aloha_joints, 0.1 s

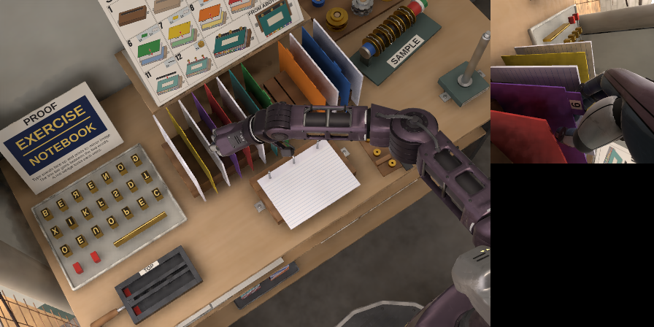R joints 76 17 -85 61 78 -33 -52, 684 13 148, 61 -8 -79, 13 99 0, 14, tips 13 26 104, 20 52 105, 6 52 105, -9 34 55, -18 33 50. Torso joints 689. Base. Camera 140 264 1413, 34 -18 -92, -64 -76 -9
[1.326, 0.302, -1.477, 1.057, 1.355, -0.584, -0.911, 0.17, 0.013, 0.026, 0.104, 0.020, 0.052, 0.105, 0.006, 0.052, 0.105, -0.009, 0.034, 0.055, -0.018, 0.033, 0.050, 0.689, 0.000, 0.000, 0.000]

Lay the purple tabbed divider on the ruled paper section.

[1.326, 0.302, -1.477, 1.058, 1.355, -0.584, -0.911, 0.07, 0.013, 0.030, 0.104, 0.020, 0.047, 0.105, 0.006, 0.047, 0.105, -0.009, 0.034, 0.055, -0.018, 0.033, 0.050, 0.689, 0.000, 0.000, 0.000]
